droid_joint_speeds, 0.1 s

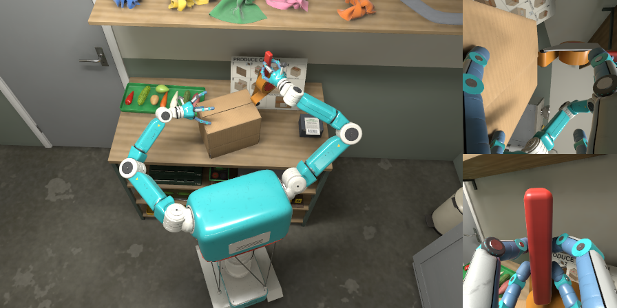R joints 149 95 -105 114 -119 43 25, 523 -306 479, 99 17 -1, 10 -63 -77, 28, tips 0 -20 122, 20 0 122, 0 21 122, -20 0 122. L joints 85 46 -44 86 -50 47 6, 521 -9 296, 5 -98 -20, 70 -11 70, 126, tips 0 73 123, 75 0 122, 0 -75 123, -72 0 123. Torso joints 321. Base. Camera -584 243 1642, 51 -17 -84, -32 -95 0

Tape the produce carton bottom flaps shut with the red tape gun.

[0.31, -0.10, -0.39, 0.16, -0.19, 0.03, 0.12, 0.89, 0.000, 0.000, 0.000, 0.000, 0.000, 0.000, 0.000, 0.000, 0.000, 0.000, 0.000, 0.000, -0.01, 0.00, 0.00, 0.01, 0.00, -0.01, 0.00, 0.00, 0.000, 0.000, 0.000, 0.000, 0.000, 0.000, 0.000, 0.014, 0.003, 0.000, 0.000, 0.000, 0.004, 0.000, 0.000, 0.00]
